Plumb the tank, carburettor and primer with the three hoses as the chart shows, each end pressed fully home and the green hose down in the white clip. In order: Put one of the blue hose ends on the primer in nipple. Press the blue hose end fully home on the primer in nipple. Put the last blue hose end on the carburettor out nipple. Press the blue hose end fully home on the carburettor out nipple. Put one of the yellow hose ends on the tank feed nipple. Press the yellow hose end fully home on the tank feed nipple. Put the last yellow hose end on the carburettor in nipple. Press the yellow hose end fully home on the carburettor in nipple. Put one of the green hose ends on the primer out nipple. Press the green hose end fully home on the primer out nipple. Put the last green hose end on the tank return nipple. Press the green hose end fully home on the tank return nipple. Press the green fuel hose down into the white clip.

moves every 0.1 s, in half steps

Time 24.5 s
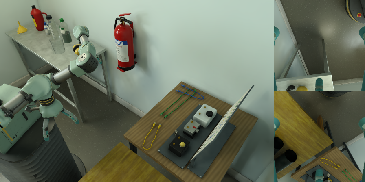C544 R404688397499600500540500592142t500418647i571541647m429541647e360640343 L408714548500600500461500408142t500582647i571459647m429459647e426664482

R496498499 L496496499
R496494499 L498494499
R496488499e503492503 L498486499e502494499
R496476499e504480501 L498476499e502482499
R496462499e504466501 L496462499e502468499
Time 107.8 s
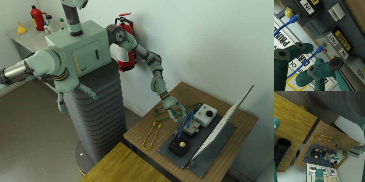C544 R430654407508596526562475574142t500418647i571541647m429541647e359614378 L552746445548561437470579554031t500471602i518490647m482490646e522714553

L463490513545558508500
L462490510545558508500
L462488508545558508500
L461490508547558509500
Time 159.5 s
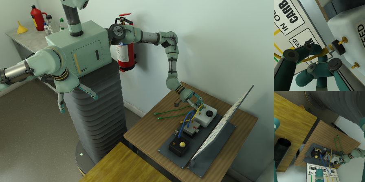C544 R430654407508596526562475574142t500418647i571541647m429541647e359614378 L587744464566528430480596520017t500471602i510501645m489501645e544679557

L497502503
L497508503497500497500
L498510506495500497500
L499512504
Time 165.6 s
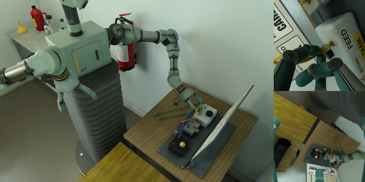C544 R430654407508596526562475574142t500418647i571541647m429541647e359614378 L585748465559545433467589531015t500471602i509499645m491499645e545676557

L498520506494500509500
L496526507e501508490
L495526505e501510488
L495526505
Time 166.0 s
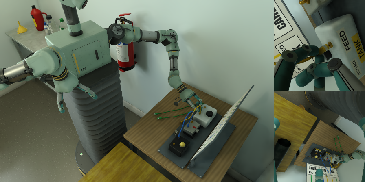C544 R430654407508596526562475574142t500418647i571541647m429541647e359614378 L585750466558543432465590527016t500471602i509496646m492496645e545676557

hold
hold
hold
hold
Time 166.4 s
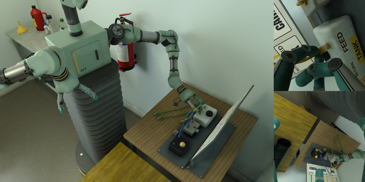C544 R430654407508596526562475574142t500418647i571541647m429541647e359614378 L586751466558544432465590527017t500471602i510495646m492495645e545677557

hold
hold
hold
hold
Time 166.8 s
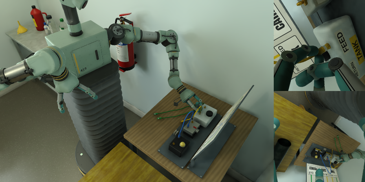C544 R430654407508596526562475574142t500418647i571541647m429541647e359614378 L586751466559544432465590527017t500471602i510495646m492495645e545677557

L498508501
L498504499
L498498499
L499496498
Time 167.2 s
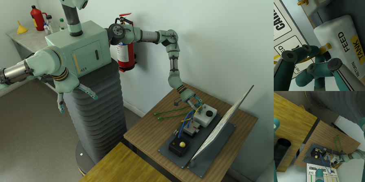C544 R430654407508596526562475574142t500418647i571541647m429541647e359614378 L586750465558544432465589528016t500471602i509497646m491497645e545676557

L498496499
hold
L498500501
hold
hold
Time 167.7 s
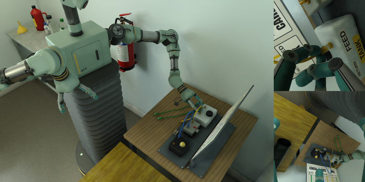C544 R430654407508596526562475574142t500418647i571541647m429541647e359614378 L586750465558545432464589528015t500471602i509499645m491499645e545676557

Li512493498m488493498
Li513492498m487492498
Li513492498m487492498
Li511492501m488492501
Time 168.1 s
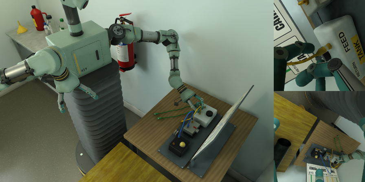C544 R431654407508596526562475574142t500418647i571541647m429541647e359614378 L586750465558545432464589528033t500471602i521492643m480492642e545676557

Li503496503m496496503
Li499498504m501498504
Li496500502m504500503
Li497500501
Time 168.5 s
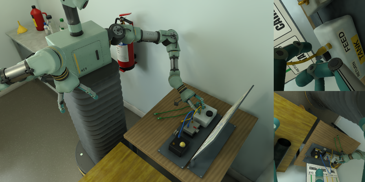C544 R430654407508596526562475574142t500418647i571541647m429541647e359614378 L586750465558545432464589528035t500471602i521489646m479488646e545676557

hold
hold
L495494505
L490492508
L481488516502500501500
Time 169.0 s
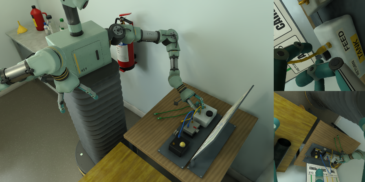C544 R431654407508596526562475574142t500418647i571541647m429541647e359614378 L585750466558545432464589528034t500471602i520489646m480489646e545675558

L470486519505500503500
L453484520514500510500
L440484517521502516500
L426490505531502525500
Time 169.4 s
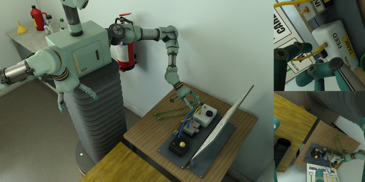C544 R430654407508596526562475574142t500418647i571541647m429541647e359614378 L577748469554554436458584535034t500471602i520489646m480489646e545671561

L419500495539504531500e517464474
L416512481544504537500e525470447
L422522475546506537500
L435530474543504534500
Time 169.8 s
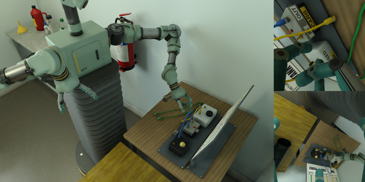C544 R430654407508596526562475574142t500418647i571541647m429541647e359614378 L564751467540578451445562555034t500471602i520489646m480489646e548666555

L449530476535504530500
L463524482527502522500
L476516487517500515500
L485508494
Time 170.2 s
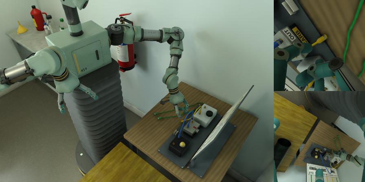C544 R430654407508596526562475574142t500418647i571541647m429541647e359614378 L558756464529589464438546564034t500471602i520489646m480489646e551665544

L492502498503500503500
hold
hold
hold
hold
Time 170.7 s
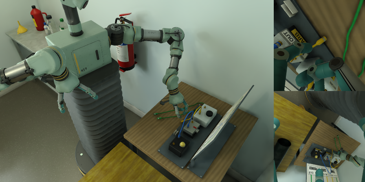C544 R430654407508596526562475574142t500418647i571541647m429541647e359614378 L557756463528589465438545565034t500471602i520489646m480489646e551665543

hold
L498502501499502498500
L500510500496506493500
L501524498492512485500
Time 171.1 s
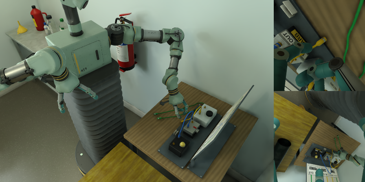C544 R430654407508596526562475574142t500418647i571541647m429541647e359614378 L557757463529588463441547565034t500471602i520489646m480489646e551666543

L503534497489518480500
L503538497489518480500
L503536495490516483500
L504528493
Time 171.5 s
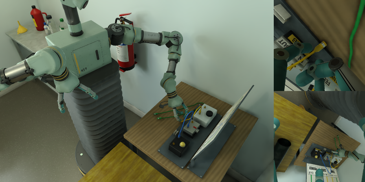C544 R430654407508596526562475574142t500418647i571541647m429541647e359614378 L559764462534582454453557567034t500471602i520489646m480489646e550672544

L504520493
L504512493
L503508497
L501502498
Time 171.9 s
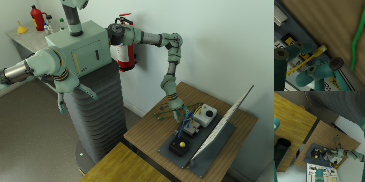C544 R430654407508596526562475574142t500418647i571541647m429541647e359614378 L560767461535582454454558567034t500471602i520489646m480489646e549674542

hold
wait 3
L498500499
hold
L500502500502502501500
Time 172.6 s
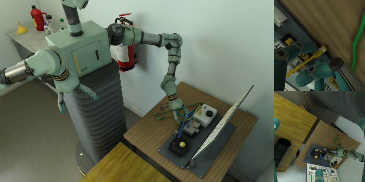C544 R430654407508596526562475574142t500418647i571541647m429541647e359614378 L560767461535582454454558567034t500471602i520489646m480489646e549675542

hold
L500500500
hold
hold
